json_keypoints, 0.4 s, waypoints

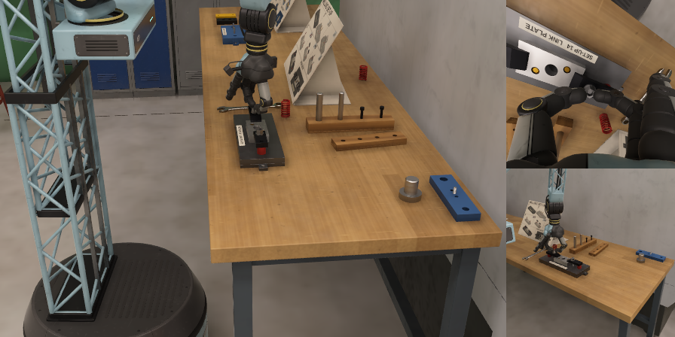R 480 38 76, -4 6 -100, -49 87 8, 10, tips 0 -19 158, 30 108 170, 0 15 159, -30 95 176. Base. Camera 517 -1674 775, -2 88 -47, 100 2 -1
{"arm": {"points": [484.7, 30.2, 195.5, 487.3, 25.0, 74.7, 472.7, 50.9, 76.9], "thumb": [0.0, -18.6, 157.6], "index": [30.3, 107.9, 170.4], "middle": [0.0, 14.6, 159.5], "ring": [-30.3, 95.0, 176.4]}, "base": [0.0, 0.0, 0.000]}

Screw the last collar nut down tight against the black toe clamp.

{"arm": {"points": [487.2, 31.5, 194.6, 491.9, 26.7, 73.7, 469.0, 48.6, 76.1], "thumb": [0.0, -19.6, 157.6], "index": [30.3, 108.3, 170.3], "middle": [0.0, 15.6, 159.5], "ring": [-30.3, 95.2, 176.4]}, "base": [-0.5, 0.0, 0.000]}
